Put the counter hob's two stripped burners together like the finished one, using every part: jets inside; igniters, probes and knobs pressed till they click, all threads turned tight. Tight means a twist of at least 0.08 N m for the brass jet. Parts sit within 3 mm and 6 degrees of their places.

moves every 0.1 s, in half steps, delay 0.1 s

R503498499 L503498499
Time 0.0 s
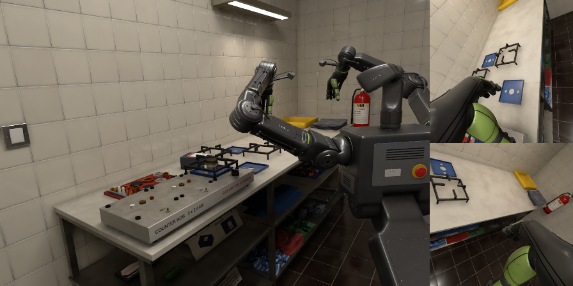C512 R646530609499600500500500600096t515488623i521606624m504606625r487607622l472604602e708519558 L556543569500600499500499400096t515512623i521394624m504394625r487393622l472396602e525531486

R503494499 L503494499
R503482499e498484499 L503482499e500486500
R502468497e500468500 L502466497e498470499
R502454497e498456499 L502452497e498458499
R504446498e494452498 L503446499e502452501
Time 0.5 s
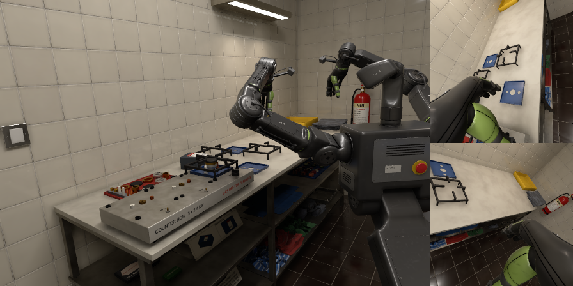C512 R646524609499600500500500600096t515488623i521606624m504606625r487607622l472604602e708514558 L556537568500600499500499400096t515512623i521394624m504394625r487393622l472396602e526525486

R503446499e494452498 L503446499e502452501
R503450499e496454500 L503450499e500456500
R503456499e498458499 L501456498e498460499
R502456497e498458499 L501456498e500460500
R502460497e500460500 L504458498e498462499
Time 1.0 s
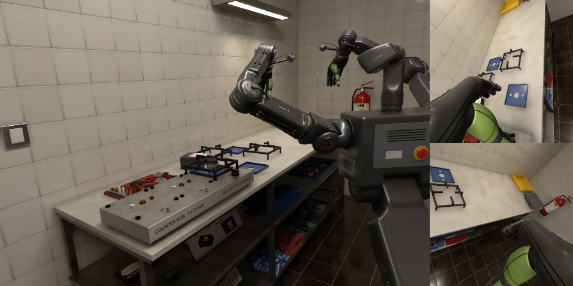C512 R646511610499600500500500600096t515488623i521606624m504606625r487607622l472604602e707501557 L556524569500600499500499400096t515512623i521394624m504394625r487393622l472396602e526513486

R502458497e499460502 L504458498e497462501
R503458499e499458502 L504458498e497462501
R503464499e503460502 L502462497e496464500
R502476497e505470503 L502476497e494476498
hold
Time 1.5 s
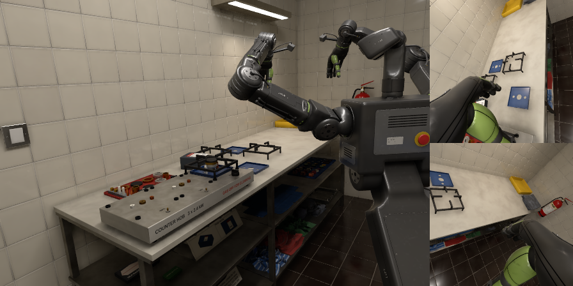C512 R646502610499600500500500600096t515488623i521606624m504606625r487607622l472604602e708491558 L556515569500600499500499400096t515512623i521394624m504394625r487393622l472396602e525503486

hold
hold
hold
hold
L503496499
Ri501500500r500495501
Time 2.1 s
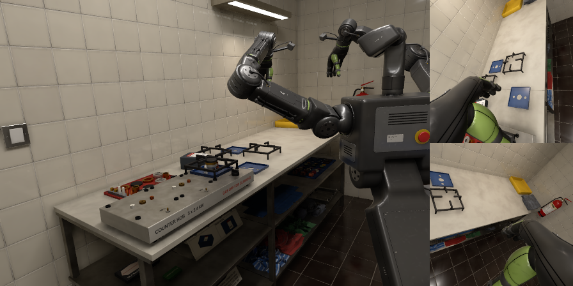C512 R646502609499600500500500600096t515488623i521606624m504606625r487607622l472604602e708491558 L556515569500600499500499400096t515512623i521394624m504394625r487393622l472396602e525503486

Rm501500500r500472499l501485506
Ri502500500m502500500r501440477l505454502
Rr502442452l507437477
Rr505467448l506454454
Rr502493468l504483460
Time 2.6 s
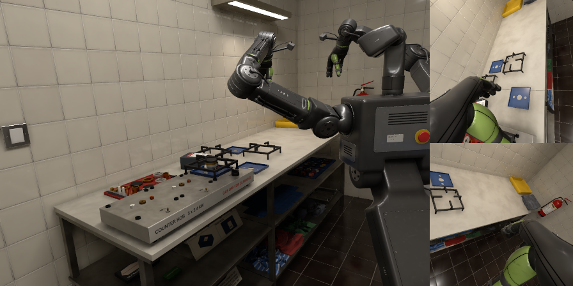C512 R646502609499600500500500600096t515488623i523605624m506606625r488547599l474556603e708491558 L556515569500600499500499400096t515512623i521394624m504394625r487393622l472396602e525503486

Rr500500489l501499481
Rr500500497l500501494
Rr500500499l501500496 B500501502
B498506510
B496515523
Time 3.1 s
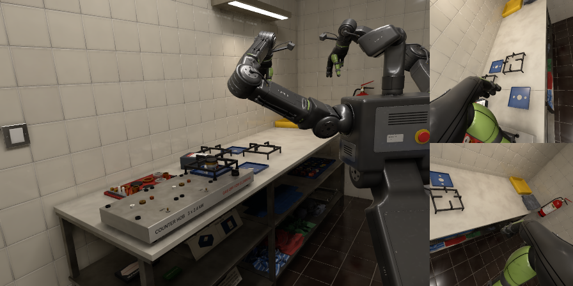C512 R645502610499600500500500600096t515488623i523606624m506606625r490540566l479539561e706491558 L556515568500600499500499400096t515512623i521394624m504394625r487393622l472396602e524503484

B494524537
B492531550
B489537560
B487542568
B486545573
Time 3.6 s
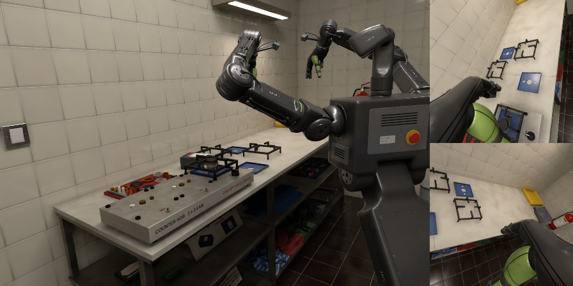C512 R609502603499600499483500599096t515488623i523606624m506606625r490540566l479539560e674491562 L528515547500600499517499402096t515512623i521394624m504394625r487393622l472396602e510503455

B486546575
B486547576
B487544572
B488541567
B489536559
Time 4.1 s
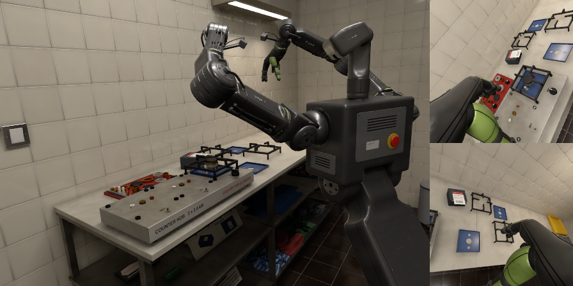C512 R555502578500600500457500590096t515488623i523606624m506606625r490540566l479539560e630491558 L492515502501600499543499410096t515512623i521394624m504394625r487393622l472396602e500502410

B491530549
B494523536
B497515523
R506500506 B499506510
B501504508
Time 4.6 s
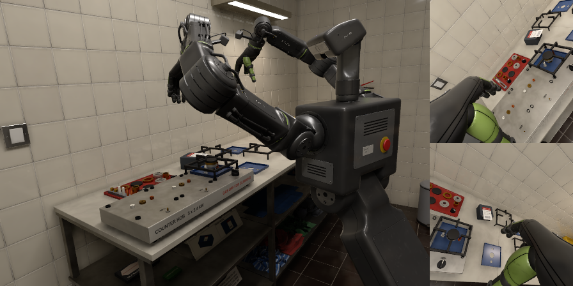C512 R530502559500600500444500583096t515488623i523606624m506606625r490540566l479539560e611491552 L479515475501600500556499417096t515512623i521394624m504394625r487393622l472396602e500502390

B504510518
B508520533
B510529546
B512536557
B513541566
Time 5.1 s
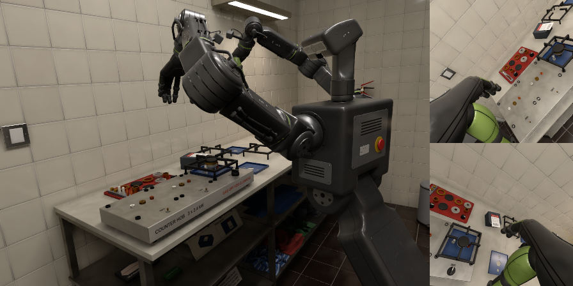C512 R512502550499600499436500577096t515488623i523606624m506606625r490540566l479539560e586491549 L469514461500600499565499424096t515512623i521394624m504394625r487393622l472396602e498503374

B515545573
B515546576
B514545575
B514544573
B513542568
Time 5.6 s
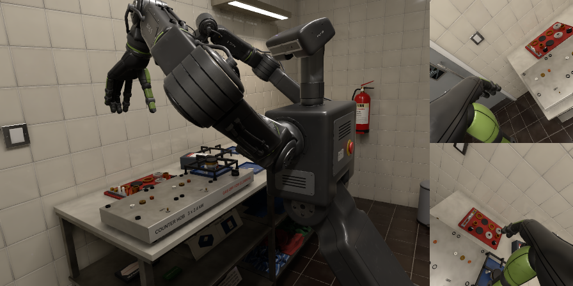C512 R466502513500600499417500556096t515488623i523606624m506606625r490540566l479539560e539491533 L449515416501600500583499444096t515512623i521394624m504394625r487393622l472396602e502503340

B512537561
B511531551
B509524540
B506516527
B502507512
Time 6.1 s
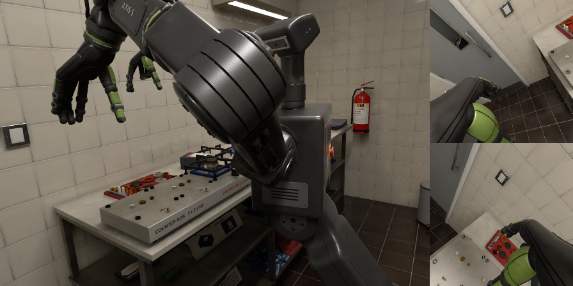C512 R441502480500600500408500539096t515488623i523606624m506606625r490540566l479539560e512491517 L443515381501600500592499461096t515512623i521394624m504394625r487393622l472396602e509502320

hold
hold
hold
hold
hold
